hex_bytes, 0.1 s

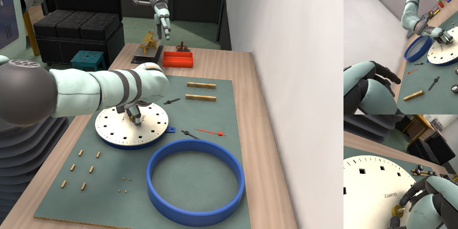R -101 488 618, -1 100 2, -49 -2 87, 13, tips 14 21 90, 15 56 92, 5 37 54. L -18 349 916, 12 95 -28, -34 31 89, 48, tips 13 2 104, 13 -80 105, 5 -36 62. Base. Camera 520, 2 60 80, 100 -3 0

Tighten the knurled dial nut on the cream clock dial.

80080080080C80E57FCD380080080080080080080080580E80080080080080080068E800800800800800800800800800800800800
